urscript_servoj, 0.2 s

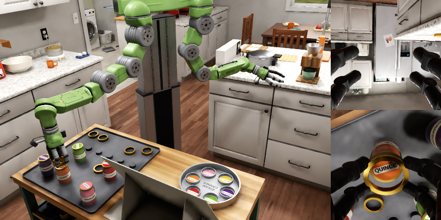R joints 70 36 34 25 142 115 -115, 282 -739 122, 0 0 -100, -99 -12 0, 39, tips 19 -27 145, 18 28 146, -18 28 145, -18 -27 145. L joints 80 -30 47 80 73 -60 -137, 329 634 167, 77 54 -35, -57 82 0, 67, tips 18 42 147, 18 -42 147, -18 -42 147, -18 42 147. Torso joints 825. Base. Camera 1420 -846 883, -77 44 -46, 52 85 -5
servoj([1.2151, 0.6218, 0.5892, 0.4351, 2.4719, 2.0157, -2.0038]) # right
rq_move(175) # right
set_thumb([0.019, -0.027, 0.145]) # right
set_index([0.018, 0.028, 0.146]) # right
set_middle([-0.018, 0.028, 0.145]) # right
set_ring([-0.018, -0.027, 0.145]) # right
servoj([1.3892, -0.5198, 0.8174, 1.3887, 1.2818, -1.0471, -2.3920]) # left
rq_move(119) # left
set_thumb([0.018, 0.042, 0.147]) # left
set_index([0.018, -0.042, 0.147]) # left
set_middle([-0.018, -0.042, 0.147]) # left
set_ring([-0.018, 0.042, 0.147]) # left
set_torso([0.825])
set_base([0.000, 0.000, 0.0000])

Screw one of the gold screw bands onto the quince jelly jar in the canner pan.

servoj([1.2153, 0.6276, 0.5919, 0.4303, 2.4662, 2.0246, -2.0092]) # right
rq_move(205) # right
set_thumb([0.018, 0.002, 0.134]) # right
set_index([0.020, -0.013, 0.126]) # right
set_middle([-0.016, -0.014, 0.125]) # right
set_ring([-0.016, 0.013, 0.127]) # right
rq_move(118) # left
set_base([0.000, 0.000, 0.0002])
